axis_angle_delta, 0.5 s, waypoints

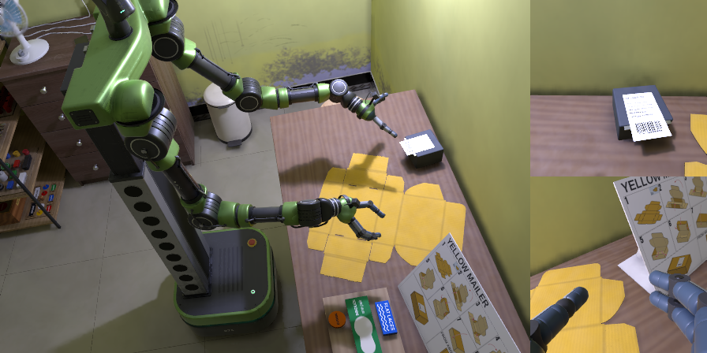R 688 -302 973, 82 -33 -47, -39 -92 -4, 62, tips 0 -40 146, 12 39 147, -12 39 147. L 834 192 957, 88 2 -47, 0 -100 -5, 126, tips 0 102 127, 12 -103 129, -12 -103 129. Base. Camera 512 -1170 2339, -10 63 -77, 99 -3 -16

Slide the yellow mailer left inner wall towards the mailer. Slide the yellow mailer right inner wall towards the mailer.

right position: -0.1 0.0 -12.5; rotation: 0.88 0.28 -0.39 0.1; gripper: 6.3; thumb: 0.0 0.0 0.0; index: 0.0 0.0 0.0; middle: 0.0 0.0 0.0
left position: 0.0 0.0 -12.4; thumb: 0.0 0.1 -0.1; index: 0.0 0.0 0.0; middle: 0.0 0.0 0.0
base: 0.0 0.0 0.0
